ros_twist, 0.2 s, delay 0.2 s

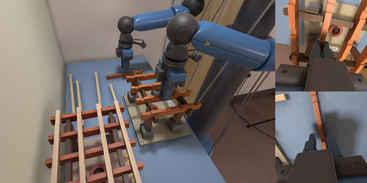R 333 -218 817, 0 0 -100, 5 -100 0, 29. L 284 131 933, 0 1 -100, 0 -100 -1, 10. Base. Camera 515 464 1299, -27 -69 -68, -95 30 8

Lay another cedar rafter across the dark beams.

right_twist: {linear: {x: 0.000, y: 0.000, z: -0.078}, angular: {x: 0.00, y: 0.00, z: -0.02}}
right_gripper: {position: 0.029}
left_twist: {linear: {x: 0.000, y: 0.000, z: 0.000}, angular: {x: 0.00, y: 0.00, z: 0.00}}
left_gripper: {position: 0.000}
cmd_vel: {linear: {x: 0.000, y: 0.000}, angular: {z: 0.00}}
